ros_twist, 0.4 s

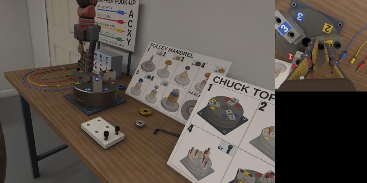R 512 -193 151, -1 0 -100, -3 100 0, 14. Camera -149 -656 408, 87 28 -41, 35 -93 11

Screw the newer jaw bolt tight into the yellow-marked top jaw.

twist: {linear: {x: 0.000, y: 0.000, z: -0.001}, angular: {x: 0.01, y: 0.01, z: -0.36}}
gripper: {position: 0.026}
